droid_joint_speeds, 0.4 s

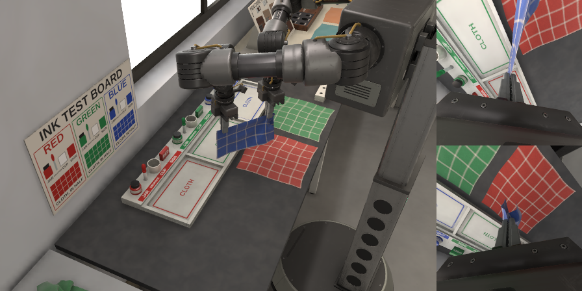R joints 83 -9 -111 100 -71 -10 138, 368 38 164, -1 0 -100, -88 48 1, 2. L joints 82 29 -107 107 -72 -12 48, 458 204 163, -1 0 -100, -88 48 0, 2. Torso joints 876. Base. Camera -169 1182 1075, 42 -63 -65, -83 -56 0

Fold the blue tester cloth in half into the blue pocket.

[0.00, 0.00, 0.00, -0.01, 0.00, 0.00, 0.00, 0.99, 0.00, 0.00, 0.00, 0.00, 0.00, 0.00, -0.01, 0.99, 0.000, -0.001, 0.000, -0.475]
